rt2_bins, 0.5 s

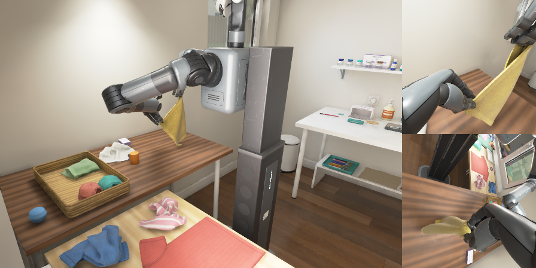R 506 -105 1064, 44 -3 -90, -63 70 -33, 0, tips 16 41 121, 24 56 124, 6 57 123, -13 53 121. L 515 32 934, -20 -57 -80, -94 33 0, 0, tips 16 -38 125, 24 -53 126, 6 -51 127, -13 -47 121. Base. Camera -560 910 1378, 61 -70 -36, -75 -66 2

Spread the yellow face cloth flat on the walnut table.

0 128 123 120 165 132 96 255 128 128 128 128 128 128 128 128 128 128 128 128 128 145 149 167 114 144 255 128 128 128 128 128 128 128 128 128 128 128 128 128 128 128
